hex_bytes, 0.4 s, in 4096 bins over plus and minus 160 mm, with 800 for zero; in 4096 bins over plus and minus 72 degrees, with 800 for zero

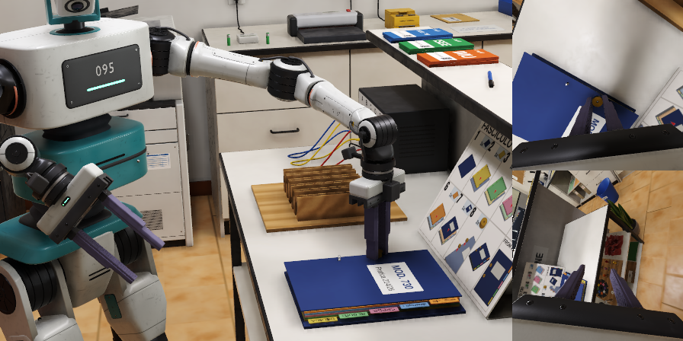R -206 572 1239, 74 65 -19, -67 73 -11, 60. L 223 742 1606, 0 100 0, 70 0 71, 24. Base. Camera 786, -1 33 95, 100 4 0

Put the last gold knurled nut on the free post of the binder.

8008008008008008008708057FE8007FE800489BAF800800800
